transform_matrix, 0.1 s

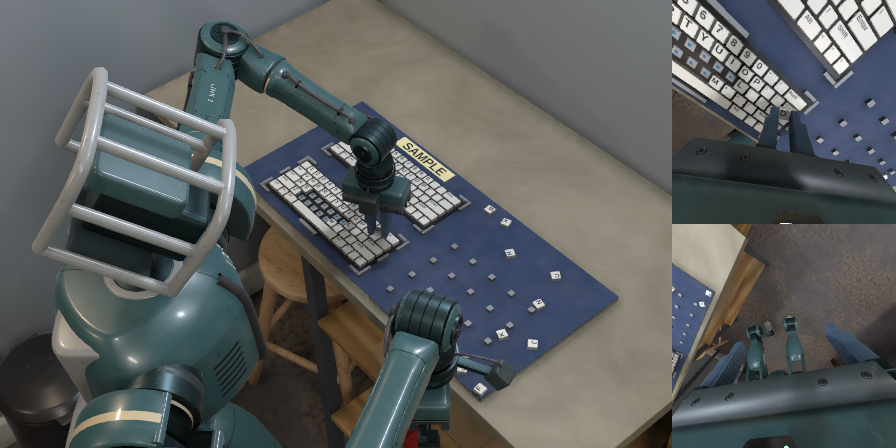R 390 -146 288, 0 0 -100, 0 -100 0, 110. L 309 408 55, 0 0 -100, 94 -35 0, 15. Base. Camera 385 -846 1395, -8 68 -72, 100 4 -7
right matrix: 1.000 -0.001 -0.001 0.390 -0.001 -1.000 0.001 -0.146 -0.001 -0.001 -1.000 0.288; gripper: 0.110
left matrix: 0.347 0.938 0.000 0.309 0.938 -0.347 0.005 0.408 0.004 -0.001 -1.000 0.055; gripper: 0.015
base: 0.000 0.000 0.000

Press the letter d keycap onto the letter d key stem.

right matrix: 1.000 -0.001 0.000 0.390 -0.001 -1.000 0.001 -0.146 0.000 -0.001 -1.000 0.289
left matrix: 0.513 0.859 -0.006 0.262 0.859 -0.513 -0.001 0.453 -0.004 -0.004 -1.000 0.060; gripper: 0.012
